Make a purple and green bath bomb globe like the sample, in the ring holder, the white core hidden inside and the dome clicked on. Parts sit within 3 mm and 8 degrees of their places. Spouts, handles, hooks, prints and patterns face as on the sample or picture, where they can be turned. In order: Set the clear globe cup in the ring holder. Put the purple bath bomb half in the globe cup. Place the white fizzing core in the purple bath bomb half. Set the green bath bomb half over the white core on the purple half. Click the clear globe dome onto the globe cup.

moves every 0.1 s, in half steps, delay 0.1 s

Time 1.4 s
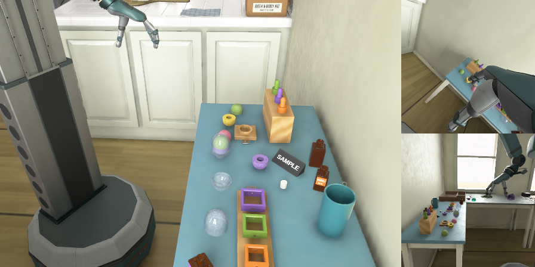C535 R449591502500600500600500500096t515488623i521606624m504606625e462460498

hold
Rm500498500
Ri498500500m500481499
Ri496500500m500456485
Ri495500500m501444462
Rm502457456
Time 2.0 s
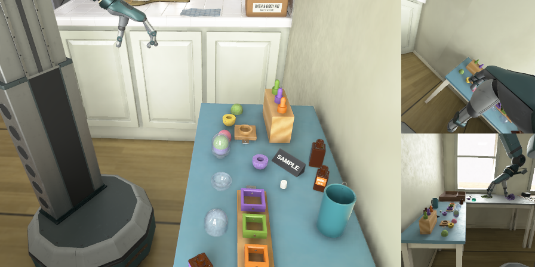C535 R449591502500600500600500500087t515488623i518605624m504574618e462460498

Ri498500500m502481468
hold
Rm501499493
Rt500501500i499499500m500500495
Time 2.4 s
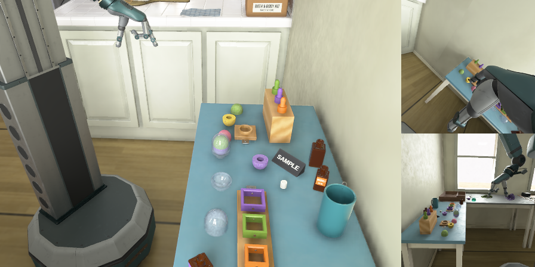C535 R449591502500600500600500500072t515488623i516605624m506544579e462460498

R503500492500504500500t500511501i499489501
R509498483502510500500t500514501
R518496467506520500500t500515501i500486501
R523494453508530499500t500507501i500493501m500500499
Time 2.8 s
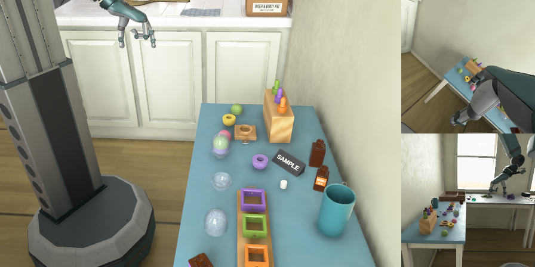C535 R450590500500600501600500495055t515499624i515595625m506544575e462460496

R528494446510534499500t500520500i501479500m500500497
R528494444510536499500t500507500i500495500m500500499
R528494442510536497500t501517498i501486499m500500498
R528494442510536495500t500492500i500509500m500500502
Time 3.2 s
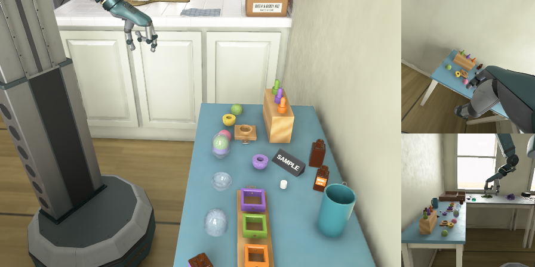C535 R456589489502600509596500471033t515514625i515580626m506544573e459456485

R526496442510536495500
R526494444512534493500t499489500
R526494444512534493500
R526494444513534491500
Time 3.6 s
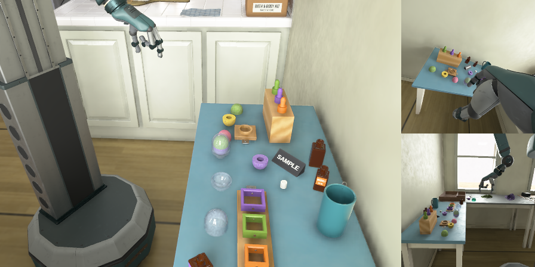C535 R462588478510598516585500447044t515507625i515587626m506544574e456453475

R524496441513534491500
R526496440513534489500
R526496440511534487500
R526494440511534485500
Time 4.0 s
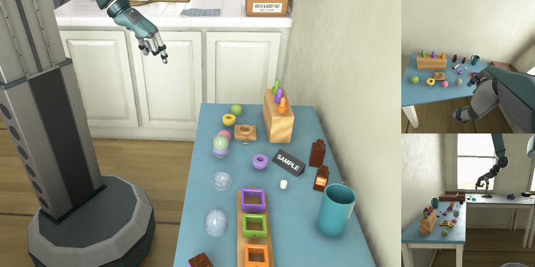C535 R468587467522595521569500428045t515506624i515588626m506544574e452452467

R526494440511532485500
R528494436511532483500
R530494432511532483500
R531496430509532481500
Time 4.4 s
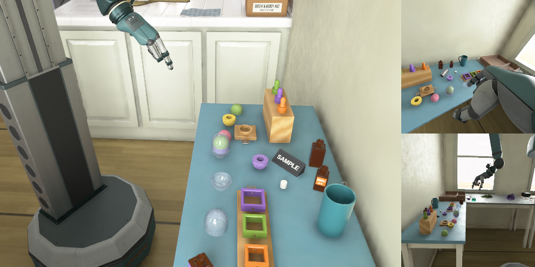C535 R474586454538590522550500414045t515506624i515588626m506544574e449452460

R533496428509530479500
R533494426508528476500
R537492418508528476500
R540494412506528474500
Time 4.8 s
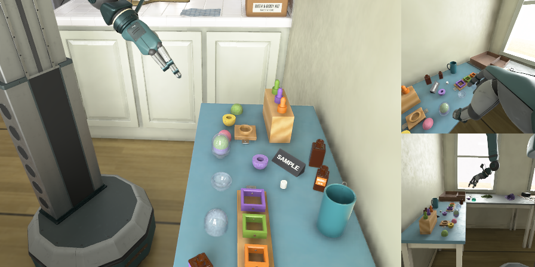C535 R482584439556581518531500405045t515506624i515588626m506544574e447455453

R544494407506526474500
R546492403504524476500
R544492407503520478500
R537492418501516482500
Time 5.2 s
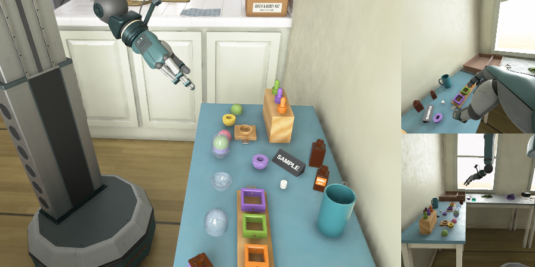C535 R493582419572569510513500401045t515506624i515588626m506544574e444460447

R528494436501510488500
R519496455500506494500
R510498475500504496500
R503500488
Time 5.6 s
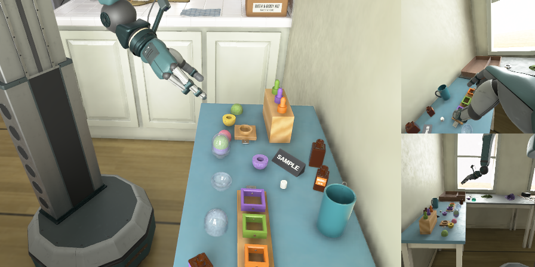C535 R499581407577563505506500400045t515506624i515588626m506544574e443463444

hold
hold
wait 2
R500504500
R500514500e500514500
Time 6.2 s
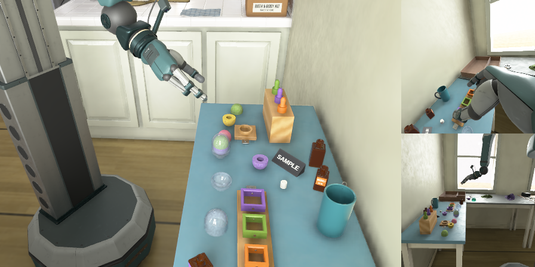C535 R499581407578563504505500400045t515506624i515588626m506544574e442464444

R500526500e500526500
R500536500e500536500
R500544500e500542500
R500552500e500552498
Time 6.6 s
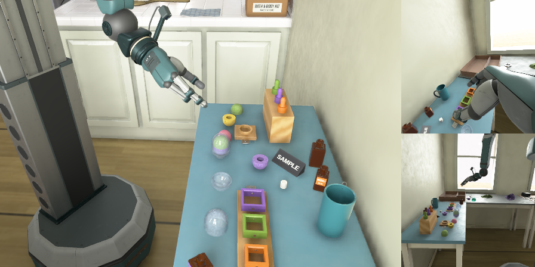C535 R499586406578563504505500400045t515506624i515588626m506544574e443469443

R500552500e500550498
R500544500e500544500
R498540500e500540500
R498538500e500538500
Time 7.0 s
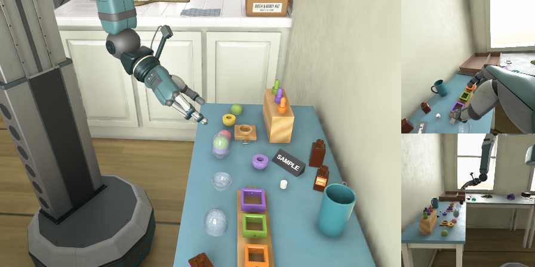C535 R499597407578563504505500400045t515506624i515588626m506544574e443479443

R500538500e500538500
R500542500e500540500
R500540500e500540500
R500538498e500538500
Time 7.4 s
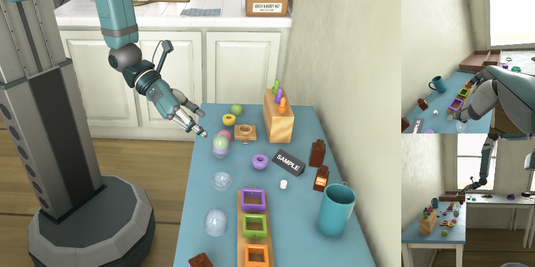C535 R499605407578563504505500400045t515506624i515588626m506544574e443488443

R500538498e500538500
R500538500e500538500
R500534500e500534502
R500536500e500536502
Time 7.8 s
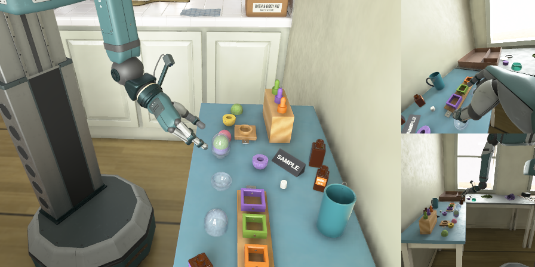C535 R499613406578563504505500400045t515506624i515588626m506544574e443496443

R500542500e500542500
R500544500e500544500
R500544500e500544500
R498542500e500542500
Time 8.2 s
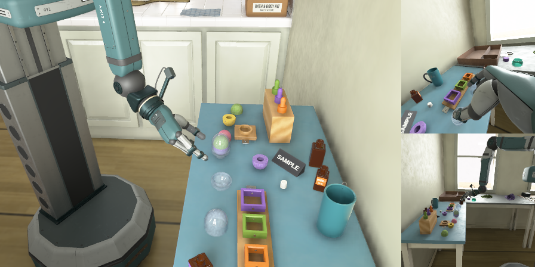C535 R499621406578563504505500400045t515506624i515588626m506544574e443504443

R498540500e500540500
R500538500e500538500
R500538500e500538500
R500538500e500538500
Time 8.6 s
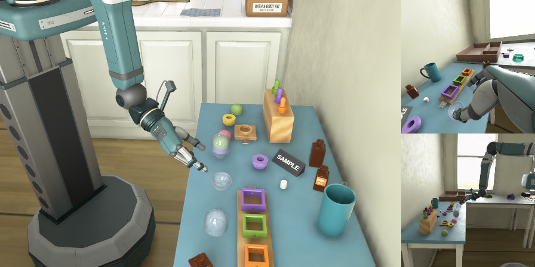C535 R499630406578563504505500400045t515506624i515588626m506544574e443513443

R500534500e498534500
R500528500e498528502
R500518500e498518502
hold
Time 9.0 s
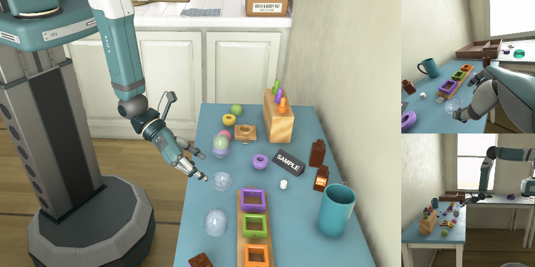C535 R499637406578563504505500400045t515506624i515588626m506544574e443520443

hold
hold
hold
hold
